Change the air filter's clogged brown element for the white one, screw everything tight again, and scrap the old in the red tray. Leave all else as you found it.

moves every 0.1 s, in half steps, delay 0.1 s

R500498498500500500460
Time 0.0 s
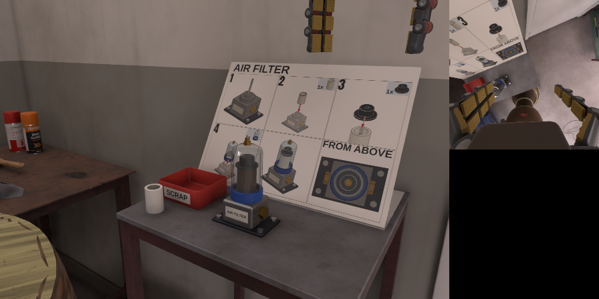C516 R546502378500600500556500417132e463394326

R490502501500506500460
R476508508500514500460
R453518519500518500500
R430530531500520500500
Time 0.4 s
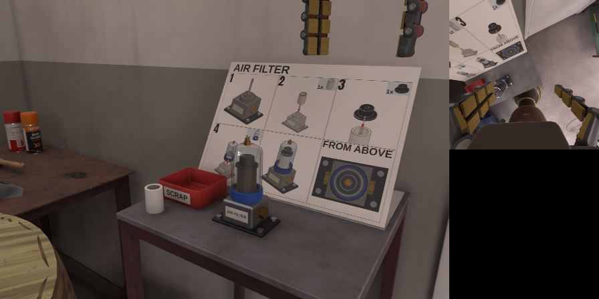C516 R542505380500600500549500413130e461393327

R416538536502520500460
R412542538502520500460
R414544538502520500460
R416548538500520502466
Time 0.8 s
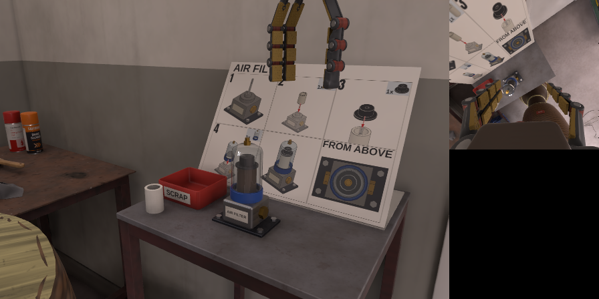C516 R525514389501600500536500407097e455393328

R422548533502520502500
R430548529502520502500
R447542522502520500500
R469532512502520500500
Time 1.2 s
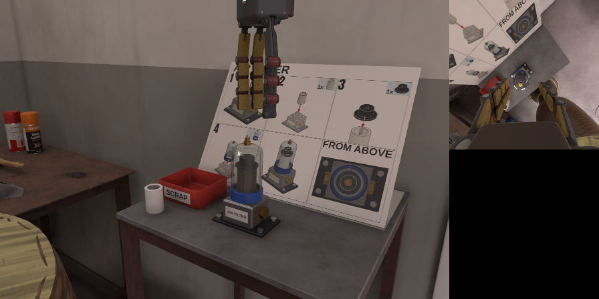C516 R511524395501600500522500402072e453394332

R486518503502516502500
R496506498
hold
hold
